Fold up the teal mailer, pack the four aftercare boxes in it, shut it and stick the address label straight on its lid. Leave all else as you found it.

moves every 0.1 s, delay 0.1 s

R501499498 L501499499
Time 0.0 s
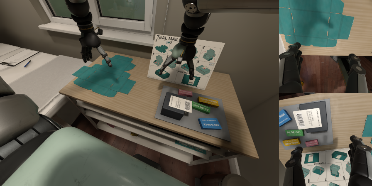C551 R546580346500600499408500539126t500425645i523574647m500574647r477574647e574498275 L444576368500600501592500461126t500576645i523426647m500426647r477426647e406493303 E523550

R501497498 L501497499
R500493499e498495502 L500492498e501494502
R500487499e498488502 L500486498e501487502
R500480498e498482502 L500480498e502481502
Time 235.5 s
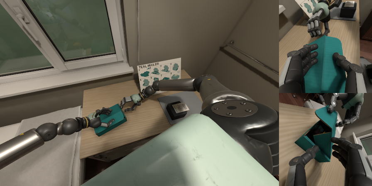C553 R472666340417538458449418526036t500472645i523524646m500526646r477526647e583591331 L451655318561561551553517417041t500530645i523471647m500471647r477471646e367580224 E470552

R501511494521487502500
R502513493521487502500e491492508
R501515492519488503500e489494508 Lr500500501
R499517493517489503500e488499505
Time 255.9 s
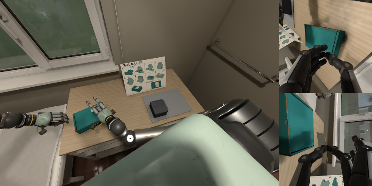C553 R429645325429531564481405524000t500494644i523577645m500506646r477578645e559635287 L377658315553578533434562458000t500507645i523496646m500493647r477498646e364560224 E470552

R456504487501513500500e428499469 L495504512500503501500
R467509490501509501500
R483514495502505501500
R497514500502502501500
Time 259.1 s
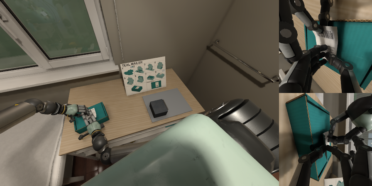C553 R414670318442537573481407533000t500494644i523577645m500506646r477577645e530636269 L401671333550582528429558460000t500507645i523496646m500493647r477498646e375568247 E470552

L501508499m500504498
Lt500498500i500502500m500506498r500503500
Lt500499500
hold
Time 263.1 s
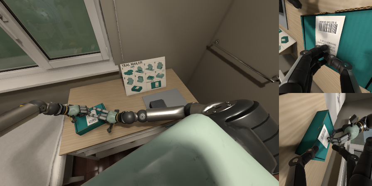C553 R435664320411545512455411503036t500472645i523602630m500526647r477603629e574621309 L401674334550582529429558460000t500503642i523497646m500490648r477499646e375571249 E470552

R508516536499468495500
R507517536499469495500
R506518533499472495500 L499503499
R503523525500479496500t500492502 L496497504
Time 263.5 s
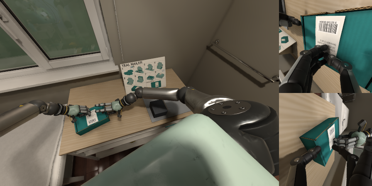C553 R438671333418550472453414482029t500479643i523602630m500526647r477603629e565608327 L401674334550582529429558460000t500503642i523497646m500490648r477499646e375571249 E470552

R498523515500486497500 L494492508
R498522506500493498500t500498501 L497496504m500508497r500499499
R498516500 L503503495t500497498i500501499r500499500
R501510496 L508504486t500495498i500502499m500508497
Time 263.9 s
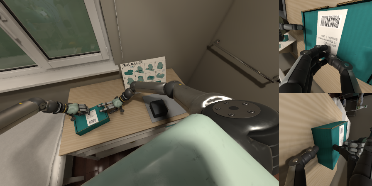C553 R438681338426552457455415474040t500472645i523602630m500529647r477603629e548603331 L400673335550582528429558459000t500505644i523497646m500492648r477500645e377570249 E470552

L511503480t500495498r500501500
Rm500492500 L510502479t500495498
Rm500490499 L510502479t500494497i500502499m500509496r500502499
R499504496m500488499 L511501480t500497499i500501500m500509497r500500499
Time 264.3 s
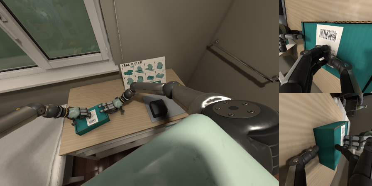C553 R438682339426552458455415474044t500472645i523602630m500533647r477603629e546604332 L403674328550582529429557459000t500503643i523499645m500491648r477500645e373570244 E470552

Rm500487499 L512501479t500499499i500499500m500508497r500502500
Rm500486499 L511501479t500499500i500498501m500507497r500498501
Rm500485499 L510501481t500498499m500508497
Rm500484498 L507501487t500497499i500500501r500499500
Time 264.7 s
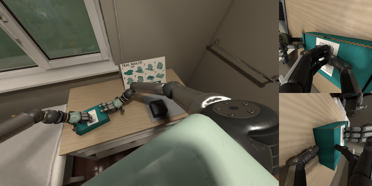C553 R438682339426552458455414474043t500472645i523602630m500532647r477603629e546604332 L408674320550582529429557460000t500504643i523499645m500491648r477500645e369570237 E470552

Rm500483498 Lt500496499i500501500m500509497
Rm500483498 Lt500495498i500502499m500509496r500501499
Rm500482498
Rm500481498
Rm500481497 Lt500501500i500498501m500506498r500498501
Rm500480497 Lt500502500i500497501
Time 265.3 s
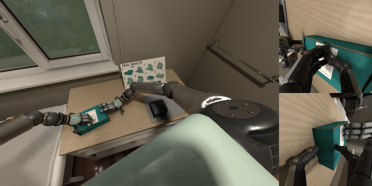C553 R438681339425551458456414474041t500472645i523602630m500530647r477603629e546604332 L409674318550582529429558459000t500503643i523500645m500491648r477500644e368570235 E470552

R501504497t500498500m500482497 L500497500t500503500m500505498r500497501
R506491499t500494500m500486497 L500484499t500510502i500490502m500497499r500490502e497489499
R512476504t500491500m500491498 L497468498500499500500t500523502i500480502m500486500r500480502e493480492
R523463511t500489500m500501499 L486459492500493501500t500527501i500476501m500479500r500476501e488479478
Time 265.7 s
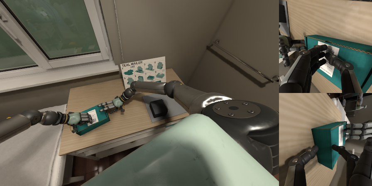C553 R440678339426553458454415474035t500469645i523602630m500521646r477603629e549603332 L410669318550582528429558459001t500509644i523493647m500490647r477494646e368568234 E470552

R533455517t500490499m500516501 L473457485500487500500t500525500i500475499m500477499r500475500e486479463
R538456519m500518501 L463462478500482500500i500483499m500483499
R535459518t500496500m500515501 L458468476500480500500r500489500
R529467516 L457473476500480500500m500497500
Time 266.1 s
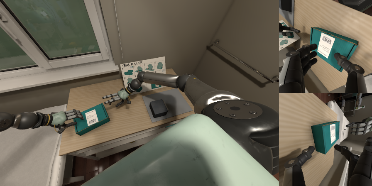C553 R453661347426553458454415474058t500459645i523602630m500534646r477603629e564595336 L396653311542582538439557445051t500535645i523467647m500466647r477468647e362559218 E470552

R523474514 L458473479500481500500m500499500
R514486507 L465477482500484500500
L474482486500488500500
L486490491500493500500
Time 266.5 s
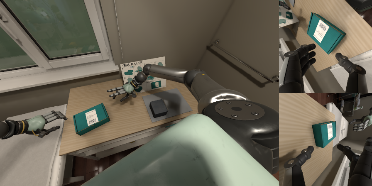C553 R461652351426553458454415474065t500458645i523602630m500540647r477603629e572588338 L379642303531582548456557431055t500537645i523465646m500465647r477465647e361555199 E470552

hold
hold
L501500500
hold
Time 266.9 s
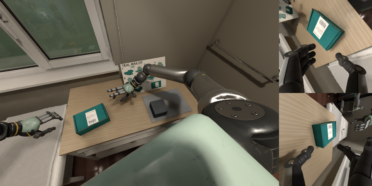C553 R461652351426553458454415474065t500458645i523602630m500540647r477603629e572588337 L377641302529582550459558429055t500537645i523465646m500465647r477465647e361555194 E470552

R501499499 L501499499
hold
hold
hold
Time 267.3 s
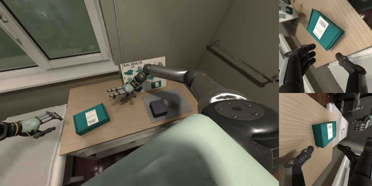C553 R461652351426553458454415474065t500458645i523602630m500540647r477603629e572588338 L377641302529582550458557430055t500537645i523465646m500465647r477465647e361555194 E470552

hold
hold
hold
hold
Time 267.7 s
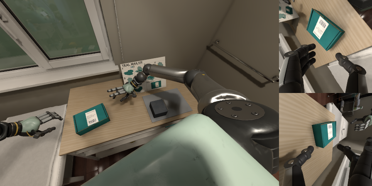C553 R461652351426553458454415474065t500458645i523602630m500540647r477603629e572588337 L377641302529582550458557430055t500537645i523465646m500465647r477465647e361555194 E470552

done
